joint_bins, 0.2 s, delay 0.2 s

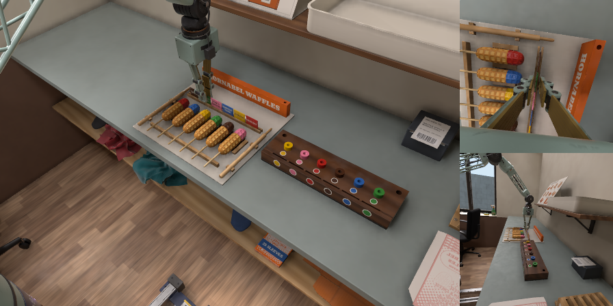R joints -12 58 80 0 43 -78, 933 192 836, 0 0 -100, 100 0 0, 16. Torso joints 154. Camera 252 -576 1622, 48 47 -74, 65 -76 -7

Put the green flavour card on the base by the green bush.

128 128 128 128 128 128 0 128
